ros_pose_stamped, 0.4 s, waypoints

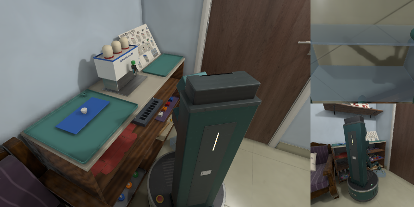R 469 -170 97, 0 0 -100, 13 99 0, 148, tips 0 -92 147, 75 44 150, -86 50 143. Base. Camera -527 270 1362, 79 -11 -61, -15 -99 -2
pose: {position: {x: 0.4686, y: -0.1702, z: 0.0966}, orientation: {x: 0.066, y: 0.998, z: -0.001, w: 0.002}}
gripper: {position: 0.1478}
thumb: {thumb_x: 0.0000, thumb_y: -0.0918, thumb_z: 0.1472}
index: {index_x: 0.0755, index_y: 0.0436, index_z: 0.1503}
middle: {middle_x: -0.0860, middle_y: 0.0496, middle_z: 0.1428}
base: {forward: 0.0000, left: 0.0000, turn_left: 0.000}

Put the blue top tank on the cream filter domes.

pose: {position: {x: 0.4685, y: -0.1701, z: 0.1054}, orientation: {x: 0.067, y: 0.998, z: -0.002, w: 0.002}}
thumb: {thumb_x: 0.0000, thumb_y: -0.0865, thumb_z: 0.1491}
index: {index_x: 0.0629, index_y: 0.0362, index_z: 0.1548}
middle: {middle_x: -0.0727, middle_y: 0.0418, middle_z: 0.1498}
